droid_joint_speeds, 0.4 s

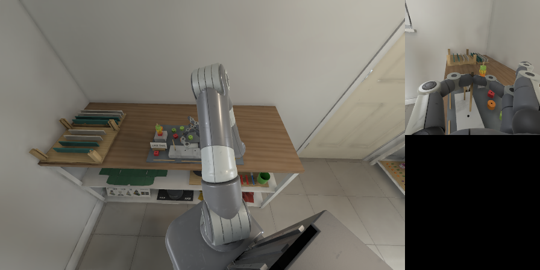R joints 22 47 -27 135 48 140 -138, 507 -91 179, 78 62 0, 62 -78 0, 0, tips 0 -12 158, 30 106 172, 0 10 160, -30 106 172. Torso joints 702. Base. Head -33 49. Camera 5 113 789, 55 -36 -75, -55 -84 0

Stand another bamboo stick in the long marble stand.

[0.03, 0.01, 0.03, 0.00, -0.01, -0.01, -0.02, 1.00, 0.000, 0.000, 0.000, 0.000, 0.000, 0.000, 0.000, 0.000, 0.000, 0.000, 0.000, 0.000, 0.000, 0.000, 0.000, 0.000, 0.00, 0.00]
